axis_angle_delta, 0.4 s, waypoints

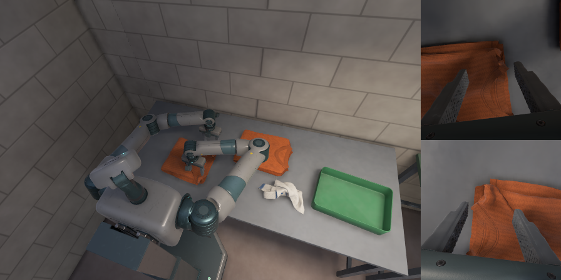R 405 -25 140, 0 4 -100, 7 100 4, 70. L 627 -46 140, 0 5 -100, -8 -100 -5, 72. Base. Camera -121 -423 1342, 52 26 -81, 32 -94 -10

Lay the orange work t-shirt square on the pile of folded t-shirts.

right position: 0.2 -0.5 -10.9; rotation: 0.88 -0.13 -0.45 2.7
left position: 0.3 -0.5 -10.9; rotation: 0.92 -0.14 -0.37 2.1
